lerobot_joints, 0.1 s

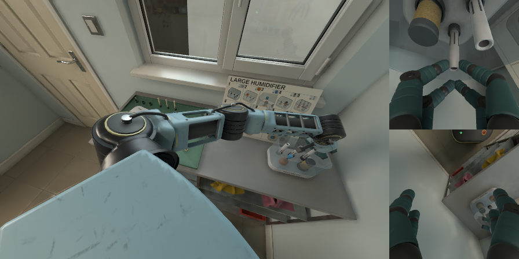R joints -40 134 58 106 -57 88 140, 431 -199 347, 0 0 -100, 0 100 0, 112, tips 19 -66 131, 19 66 131, -19 66 131, -19 -66 131. L joints 70 0 -71 45 -132 55 116, 695 -27 124, 55 -22 -81, 37 93 0, 10, tips 19 13 130, 19 -13 130, -19 -4 131, -19 7 131. Torso joints 763. Base. Head 54 52. Camera 99 59 616, 36 50 -79, 81 -59 0
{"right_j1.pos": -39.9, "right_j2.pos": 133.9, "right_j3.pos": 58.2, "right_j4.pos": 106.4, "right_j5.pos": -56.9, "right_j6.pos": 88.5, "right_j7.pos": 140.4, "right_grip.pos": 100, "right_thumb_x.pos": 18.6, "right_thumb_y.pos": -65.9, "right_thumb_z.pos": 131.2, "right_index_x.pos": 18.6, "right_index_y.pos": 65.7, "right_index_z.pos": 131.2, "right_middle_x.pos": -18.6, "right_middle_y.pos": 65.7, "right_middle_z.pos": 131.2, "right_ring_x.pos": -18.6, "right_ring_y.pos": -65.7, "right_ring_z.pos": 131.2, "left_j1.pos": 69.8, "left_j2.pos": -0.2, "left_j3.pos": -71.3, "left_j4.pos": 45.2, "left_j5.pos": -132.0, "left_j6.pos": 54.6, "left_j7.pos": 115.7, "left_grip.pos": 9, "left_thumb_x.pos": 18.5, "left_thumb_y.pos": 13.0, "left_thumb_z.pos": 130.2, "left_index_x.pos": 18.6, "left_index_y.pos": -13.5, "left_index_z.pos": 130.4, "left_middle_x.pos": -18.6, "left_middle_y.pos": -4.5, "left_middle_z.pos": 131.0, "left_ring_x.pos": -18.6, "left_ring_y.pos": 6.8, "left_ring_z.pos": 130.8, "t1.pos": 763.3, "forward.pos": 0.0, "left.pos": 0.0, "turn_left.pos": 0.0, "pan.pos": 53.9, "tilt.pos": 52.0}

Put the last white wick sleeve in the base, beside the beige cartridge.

{"right_j1.pos": -39.9, "right_j2.pos": 133.9, "right_j3.pos": 58.2, "right_j4.pos": 106.4, "right_j5.pos": -56.9, "right_j6.pos": 88.5, "right_j7.pos": 140.4, "right_grip.pos": 100, "right_thumb_x.pos": 18.6, "right_thumb_y.pos": -65.8, "right_thumb_z.pos": 131.2, "right_index_x.pos": 18.6, "right_index_y.pos": 65.7, "right_index_z.pos": 131.2, "right_middle_x.pos": -18.6, "right_middle_y.pos": 65.7, "right_middle_z.pos": 131.2, "right_ring_x.pos": -18.6, "right_ring_y.pos": -65.7, "right_ring_z.pos": 131.2, "left_j1.pos": 69.8, "left_j2.pos": -0.1, "left_j3.pos": -71.2, "left_j4.pos": 45.3, "left_j5.pos": -132.0, "left_j6.pos": 54.7, "left_j7.pos": 115.7, "left_grip.pos": 0, "left_thumb_x.pos": 18.5, "left_thumb_y.pos": 11.0, "left_thumb_z.pos": 129.7, "left_index_x.pos": 18.6, "left_index_y.pos": -11.0, "left_index_z.pos": 129.4, "left_middle_x.pos": -18.6, "left_middle_y.pos": -1.4, "left_middle_z.pos": 129.5, "left_ring_x.pos": -18.6, "left_ring_y.pos": 2.8, "left_ring_z.pos": 129.3, "t1.pos": 763.3, "forward.pos": 0.0, "left.pos": -0.1, "turn_left.pos": 0.0, "pan.pos": 53.9, "tilt.pos": 52.0}
